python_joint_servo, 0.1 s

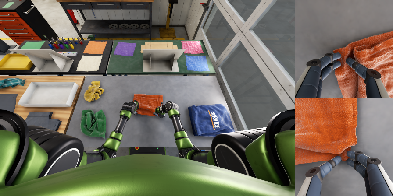R joints -8 -8 90 40 -75 96, 404 -109 818, 0 0 -100, -11 -99 0, 12, tips 0 -15 145, 12 16 146, -12 13 147. L joints -15 -8 90 7 -42 170, 452 110 819, 0 0 -100, 93 -38 0, 12, tips 0 14 145, 12 -16 146, -12 -14 146. Torso joints 761. Base. Head 0 62. Camera 95 0 1747, 47 0 -88, 0 -100 0
right.servo_j([-0.133, -0.143, 1.576, 0.700, -1.303, 1.669])
right.gripper.move(0.012)
right.move_thumb(0.000, -0.015, 0.145)
right.move_index(0.012, 0.016, 0.146)
right.move_middle(-0.012, 0.013, 0.147)
left.servo_j([-0.267, -0.144, 1.578, 0.114, -0.740, 2.965])
left.gripper.move(0.012)
left.move_thumb(0.000, 0.014, 0.145)
left.move_index(0.012, -0.016, 0.146)
left.move_middle(-0.012, -0.014, 0.146)
torso.move(0.761)
base.move(0.000, 0.000, 0.000)
head.move(-0.001, 1.083)

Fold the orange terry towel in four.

right.servo_j([-0.146, -0.139, 1.566, 0.699, -1.294, 1.677])
right.gripper.move(0.006)
right.move_thumb(0.000, -0.012, 0.146)
right.move_index(0.012, 0.012, 0.147)
right.move_middle(-0.012, 0.008, 0.147)
left.servo_j([-0.268, -0.133, 1.562, 0.113, -0.739, 2.965])
left.gripper.move(0.004)
left.move_thumb(0.000, 0.009, 0.145)
left.move_index(0.012, -0.013, 0.146)
left.move_middle(-0.012, -0.009, 0.146)
head.move(0.002, 1.083)
